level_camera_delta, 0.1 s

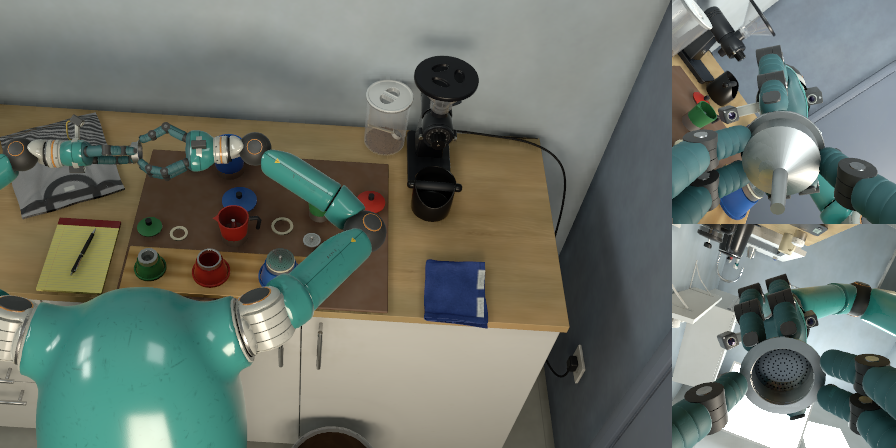R -354 1274 1206, -100 1 -7, 7 41 -91, 41, tips 0 -30 145, 12 29 146, -12 27 146. L -383 1274 1204, 100 -1 6, 3 -79 -61, 37, tips 0 27 145, 12 -27 147, -12 -27 146. Base. Camera 1551, 3 78 63, 100 -4 0

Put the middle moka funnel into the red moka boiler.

R500500500500500500491t500505499i500497499m500497499 L500500500500500500485t500489497i500511498m500508497 B500500500
